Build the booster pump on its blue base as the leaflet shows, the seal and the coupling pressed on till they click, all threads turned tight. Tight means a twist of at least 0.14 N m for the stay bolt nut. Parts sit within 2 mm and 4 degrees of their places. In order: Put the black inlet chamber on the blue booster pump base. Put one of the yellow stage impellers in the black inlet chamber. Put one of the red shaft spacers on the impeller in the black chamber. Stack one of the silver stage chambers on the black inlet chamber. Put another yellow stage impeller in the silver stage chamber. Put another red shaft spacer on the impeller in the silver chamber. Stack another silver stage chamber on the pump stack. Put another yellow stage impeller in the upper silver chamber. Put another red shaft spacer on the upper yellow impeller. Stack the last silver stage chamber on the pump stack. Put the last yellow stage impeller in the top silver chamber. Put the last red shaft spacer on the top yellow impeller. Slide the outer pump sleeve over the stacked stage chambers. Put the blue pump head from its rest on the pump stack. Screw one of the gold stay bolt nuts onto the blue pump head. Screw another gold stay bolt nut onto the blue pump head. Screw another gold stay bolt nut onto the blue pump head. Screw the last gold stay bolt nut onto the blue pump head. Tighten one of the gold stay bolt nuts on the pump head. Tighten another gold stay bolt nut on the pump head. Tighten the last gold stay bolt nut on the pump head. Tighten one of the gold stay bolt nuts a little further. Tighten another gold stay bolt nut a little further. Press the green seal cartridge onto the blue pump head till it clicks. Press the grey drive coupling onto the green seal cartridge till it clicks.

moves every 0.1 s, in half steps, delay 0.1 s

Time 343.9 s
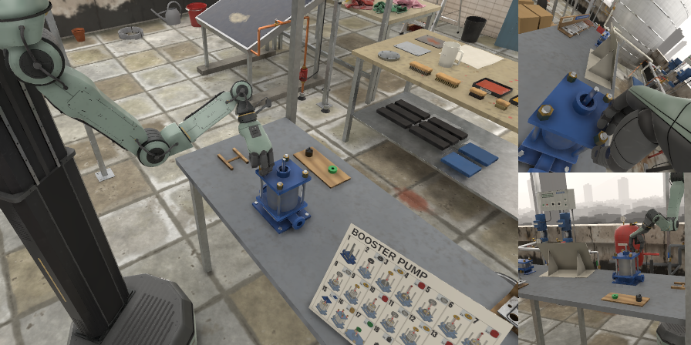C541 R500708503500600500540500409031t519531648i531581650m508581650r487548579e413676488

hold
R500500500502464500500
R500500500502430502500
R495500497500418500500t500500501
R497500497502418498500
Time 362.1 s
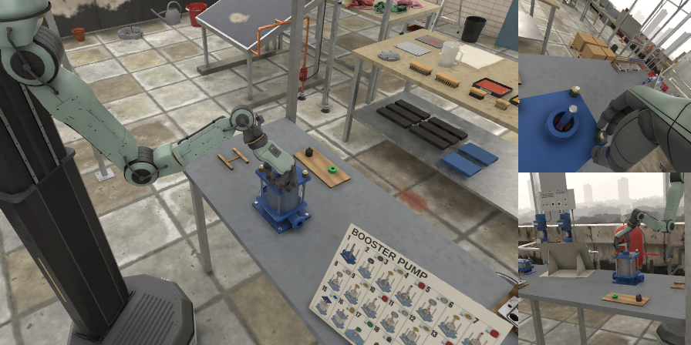C541 R515708480500600499595500468031t519531648i530581650m508581650r487548580e407683468

R500500498502434500500i500498500m500499500
R500498498502458498500t500504500i500495500m500495500
Rt500508500i500492500m500492500
R500500500500498500500t500510500i500495500m500490500
Rt500509500i500494500m500495500
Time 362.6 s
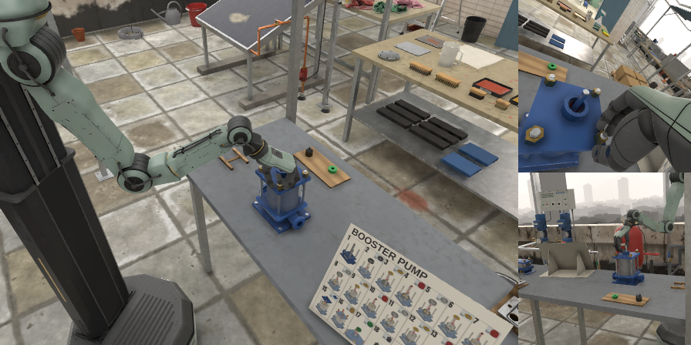C541 R515708480500600500600500507020t519536648i531575650m508575650r487548580e406684465

Rt500503501i500499500m501500500
Rt501503499i500496499m500497499
Rt503520492i498489496m500488495r500501497
Rt503527488i498485494m499484493r500500496
Rt503524490m499487494
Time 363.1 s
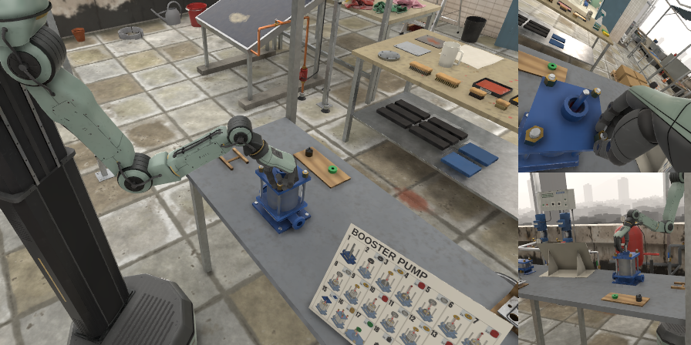C541 R515708480500600500600500507010t520542648i531572650m508570649r487549578e406684465

R500498500500502500500t503525490i497486495m499487494r500500497
R500498502500526500500t503526490i497486495r500500497
R500498502500556500500r500500497
R500500502500568500500t504529488i497485494m500486493r500500497
R500500500500566500500t505525490i497487495m500487494r500501497
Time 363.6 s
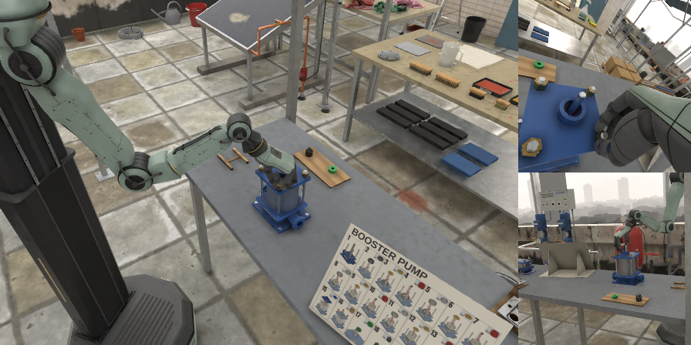C541 R515708480500600500598500479008t517543648i532571649m508569649r487548573e406683469

R500498500500544500500t507526490r500501497
Rt509528489i496487495m498484493r500501497
Rr500501497
Rt510526490i497488496m499485493
R500498500500504502500t510525491m500488494r500502499
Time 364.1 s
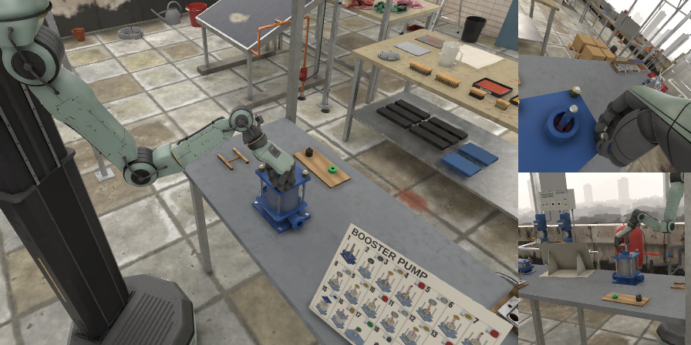C541 R515708480501600500589499455008t515543647i531571649m507569649r487550568e408682471

R500500500500528502500t510524491
R500500502500554500500t510523492i497488496
R500498502500542500500t510522492i497490496m499489495
R500498502500516500500t511521493
Rt512520493m499490495
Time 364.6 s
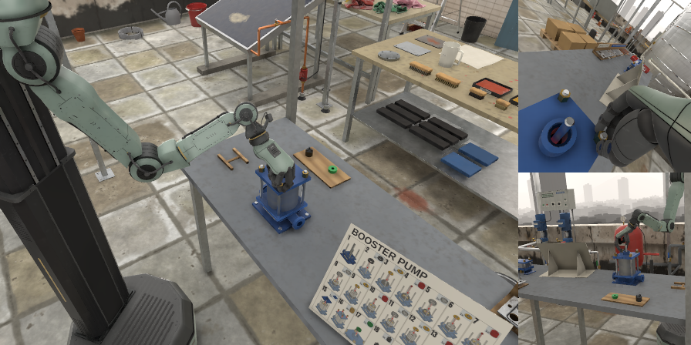C541 R515708480500600500574500433008t515542647i531570649m508569650r487552568e412680474

Ri498491497
R500500502500504500500
R501500504500518500500t513523491i498488496m500490495
R503500503500534502500t513524491
R503498503500528500500t513524491i497486495m500493497
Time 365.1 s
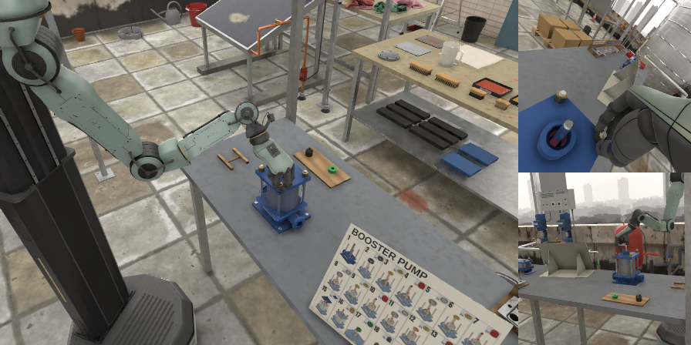C541 R515708480500600500564500423005t515544647i532571650m508565647r487552568e414678476

Rt514523492m500495498
Rt515522492i496487495
Rt515520493m500496499
R504500501500504502500t515517494i496489496m500497499
R504500501500530502500t514515495m500498499
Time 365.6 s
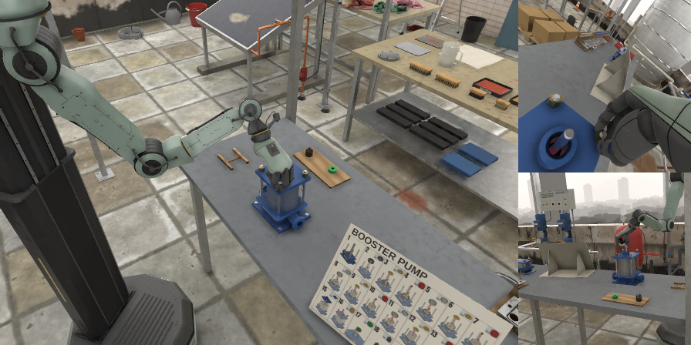C541 R515708480500600500561500420005t515544647i532571650m508565648r487552568e415678477

R504500501500554500500t514514496i497490497
R504500501498542500500t514514496
R502500500498518500500t511516494i497489496
Rt505518493i496488495m500493497
Rt505520493i496487495m500492497
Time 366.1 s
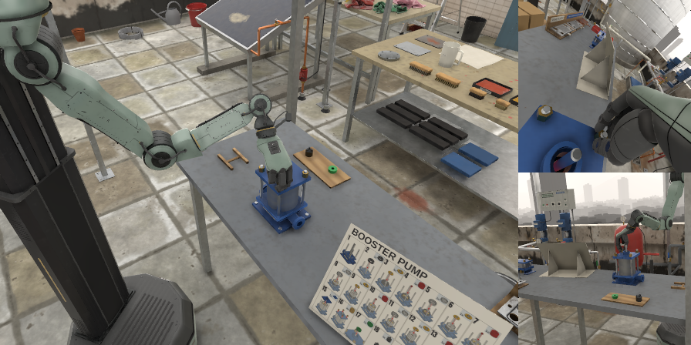C541 R515708481500600499537499407008t523543648i532571650m507568649r487552568e422674480

Rt504518494i497489496m500493497
Rt502507498i499496499m500497499
Rt501500500i501500500m500501500
R500500498502502500500t501499500i500501500
Ri500501500m500502500
Rt501499500i499501500
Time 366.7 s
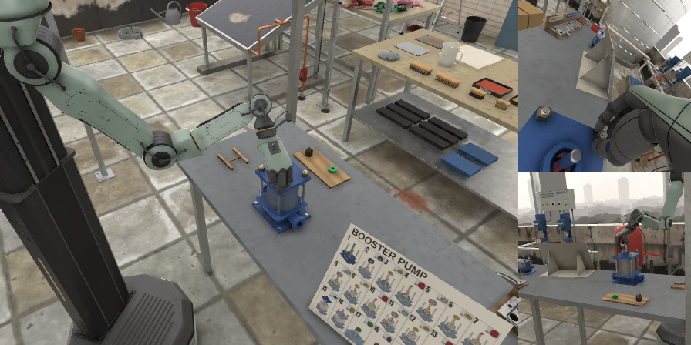C541 R515708480500600500536500407012t522540648i532573650m507569649r487552568e422673480

Rt500498499i499503499m500503500
Rt500494500i499507500m501509501r500499503
Rt498490500i499509500m501511501r500498507
Rt498493501i499506500m501508501r500497508
Ri500502500r500498507
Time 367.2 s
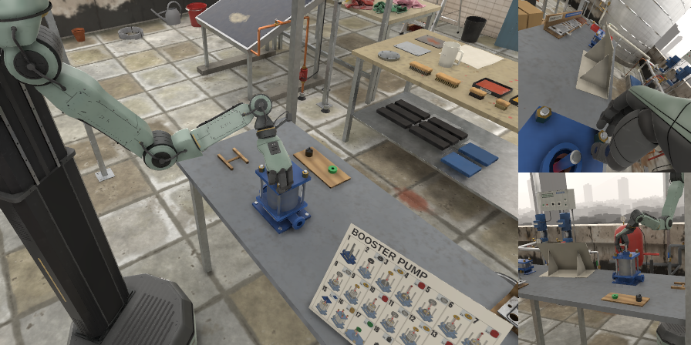C541 R515708480500600500536500407030t521532648i531581650m508580650r487549574e422673480

Rt498500500r500499505
Ri500499500
Rr500500502
hold
hold
R500500500500464500500
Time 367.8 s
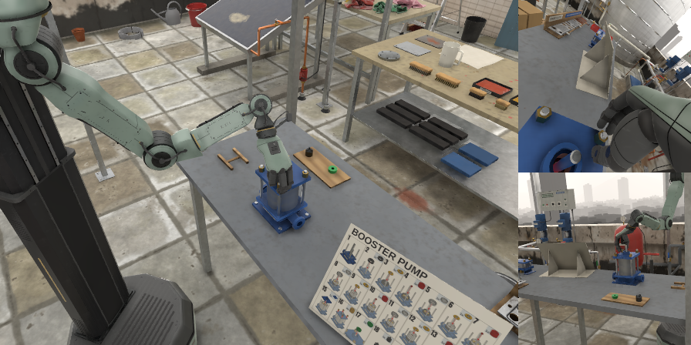C541 R516708481500600500540500408030t519532648i531581650m508581650r487548579e422673480

R500500500500430502500
R498500498500420500500
R497498497500420498500
R499500496500422500500
R500500500502424500500
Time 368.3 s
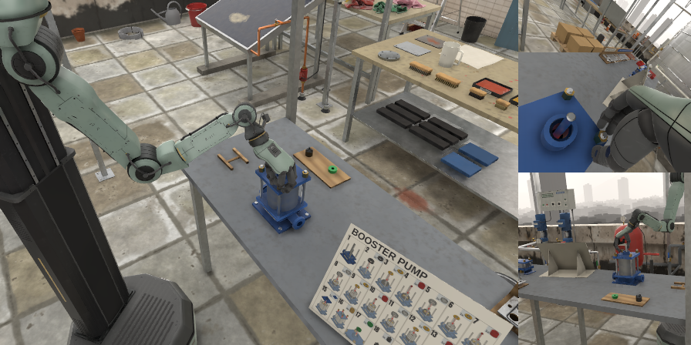C541 R515708480499600499589501454030t519532648i531581650m508581650r487548579e409682471

R500500500502432500500i500499500m500498500
R500500498502458498500t500504500i500495500m500495500
Rt500507500i500492500m500491500
Rt500510500i500490500m500495500
Rt500508500i500495500m500495500
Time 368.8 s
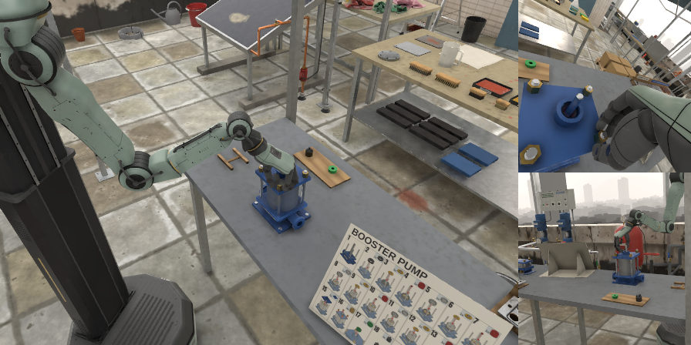C541 R515708480500600500599500485015t519540648i531574651m508573650r487548579e406683467

R500500502t500503501i500501500m500496500
Rt501505498i499494498m500496498
Rt502519493i498487496m500491496r500500497
R500500500t503528488i497483494m499487493r500500496
Rt503526490m499489495
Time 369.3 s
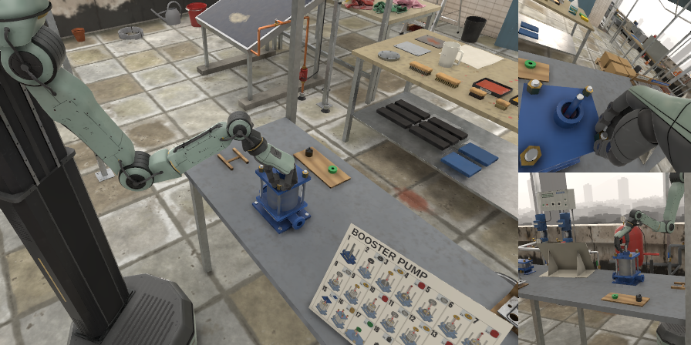C541 R515708480500600500599500485009t519542648i531571650m508570649r487549577e406683467

R500498500500504500500i497485495m500489495r500500497
R500498500500530500500m500489495r500500497
R500498500500556500500i497486495r500500497
R500500500498568500500t504523491i497487495m500489495r500500497
R500500500498566502500t507521492i497489496m500490495r500501497
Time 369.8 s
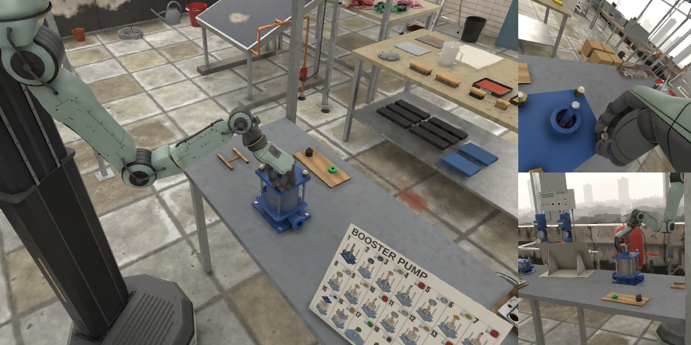C541 R515708481500600500587500451008t515543647i531570650m508571649r487549572e409682471

R500498498500540502500t509522492i497489496m500489495r500501497
R500498498500514500500t512523492i497488496m499487495r500501497
Rt512525490m499487494r500501498
hold
Rt509518494i498491497m499491496
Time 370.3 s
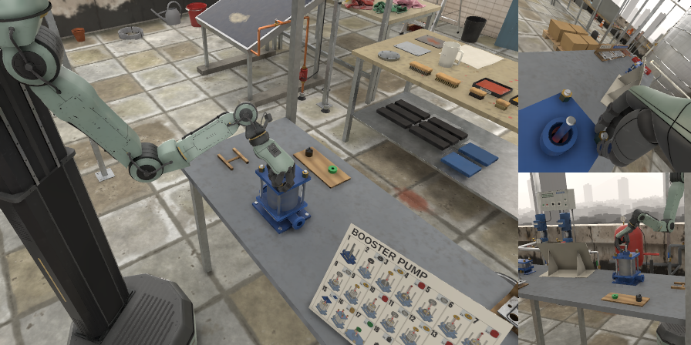C541 R515708480500600500577500436008t514543647i531570650m508571649r487550568e411680474

Rt503506499i499497499m500497499
Rt500499500i500501500m500501500
Rr500499501
Rt501500500i500501500m500501500
Rt501500500i500501500m500501500
Rt501498500i500503500m500503500
Rt502493500i499508500m500507500r500500503
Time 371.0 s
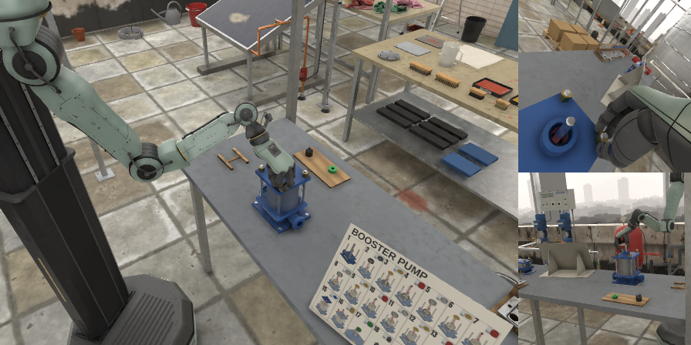C541 R515708480500600500577500436014t513540648i532572650m508573650r487549569e412680474

Rt505490501i499509500m500508500r500499506
Rt505493501i499506500m500505500r500499507
Rr500499506
Rr500500504
Rr500500503
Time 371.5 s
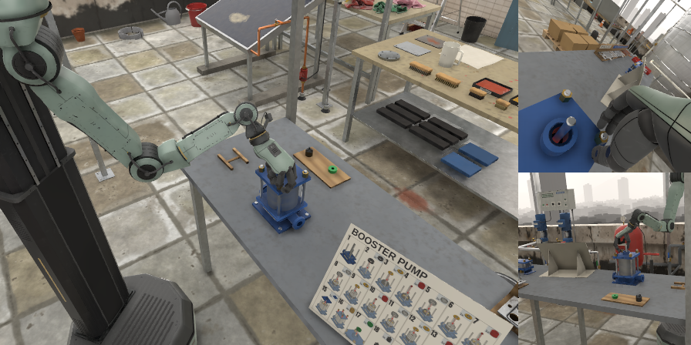C541 R515708480500600500577500436031t519531649i531580650m508581650r487548578e412680474

hold
hold
R500470498500496500500
R500438502500490500500
R504420520500484500500
R507420543500480502500
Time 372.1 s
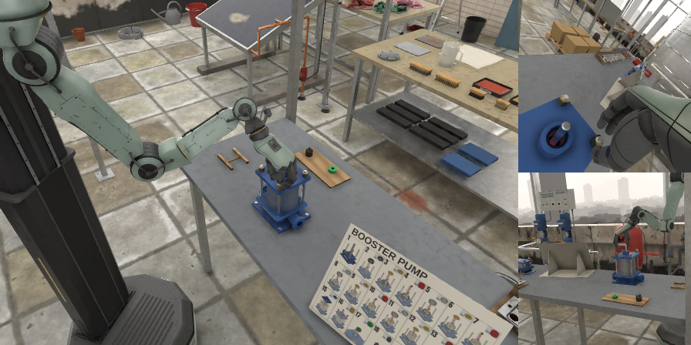C541 R516699481500600500580500440031t519531649i531580650m508581650r487548579e415678475

R513442571500480502500
R519470592500482500500
R519492600500484500500
R519510600500484500500
R517534590502482500500
